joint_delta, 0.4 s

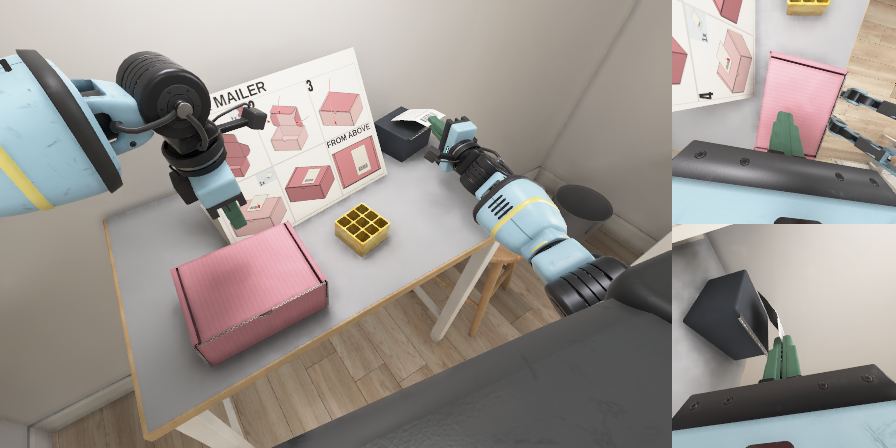R joints 54 33 -13 54 -22 7 -33, 733 -505 919, 100 -6 0, 0 -1 100, 0. L joints 114 12 -93 80 -85 80 -14, 527 -11 986, 2 -14 -99, -99 -14 0, 0. Torso joints 451. Base. Camera 159 -29 1363, 61 -24 -76, -37 -93 0

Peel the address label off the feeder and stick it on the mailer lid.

R488526479546511469523499 B500500500
